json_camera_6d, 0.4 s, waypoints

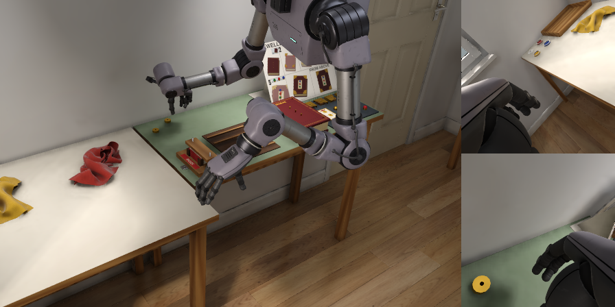R -216 -188 1982, -5 82 57, 50 -48 72, 55, tips 15 12 124, 24 82 125, 5 82 125, -11 40 66, -27 38 59. L -23 95 1246, -4 83 55, 94 -16 31, 96, tips 15 12 123, 26 -105 124, 5 -106 125, -16 -106 122, -40 -102 103. Base. Camera 1039, 4 -83 -55
{"right": {"position": [-0.216, -0.188, 1.982], "rotation": [-0.864, -0.322, 0.387, 0.501, -0.476, 0.723], "gripper": 0.055, "thumb": [0.015, 0.012, 0.124], "index": [0.024, 0.082, 0.125], "middle": [0.005, 0.082, 0.125], "ring": [-0.011, 0.040, 0.066], "little": [-0.027, 0.038, 0.059]}, "left": {"position": [-0.023, 0.095, 1.246], "rotation": [-0.344, -0.530, 0.775, 0.938, -0.159, 0.307], "gripper": 0.096, "thumb": [0.015, 0.012, 0.123], "index": [0.026, -0.105, 0.124], "middle": [0.005, -0.106, 0.125], "ring": [-0.016, -0.106, 0.122], "little": [-0.040, -0.102, 0.103]}, "base": [0.000, 0.000, 0.000]}

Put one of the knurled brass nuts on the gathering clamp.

{"right": {"position": [-0.252, -0.173, 2.020], "rotation": [-0.859, -0.387, 0.334, 0.501, -0.504, 0.704], "gripper": 0.055, "thumb": [0.015, 0.012, 0.124], "index": [0.024, 0.081, 0.125], "middle": [0.005, 0.082, 0.125], "ring": [-0.011, 0.040, 0.065], "little": [-0.027, 0.038, 0.059]}, "left": {"position": [-0.024, 0.095, 1.246], "rotation": [-0.343, -0.530, 0.775, 0.938, -0.158, 0.307], "gripper": 0.096, "thumb": [0.015, 0.012, 0.123], "index": [0.026, -0.105, 0.124], "middle": [0.005, -0.106, 0.125], "ring": [-0.016, -0.106, 0.122], "little": [-0.040, -0.102, 0.103]}, "base": [0.000, 0.000, 0.000]}
